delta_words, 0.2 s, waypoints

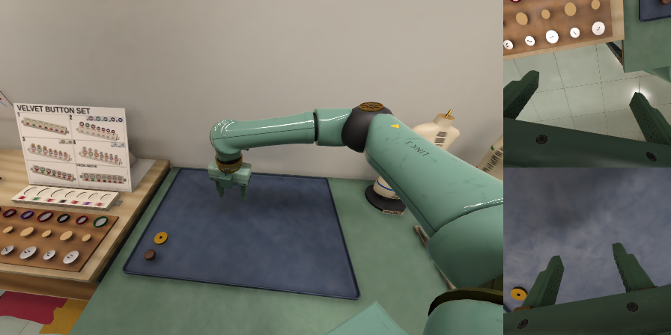R -58 447 375, -1 100 0, 97 1 -23, 60. L -532 265 178, 0 100 0, 88 -1 -48, 110. Base. Camera 580, 0 67 75, 100 0 0

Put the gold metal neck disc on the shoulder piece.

R right 2 near 1 tipaway 0 L right 2 up 1 tipaway 0 B504509532
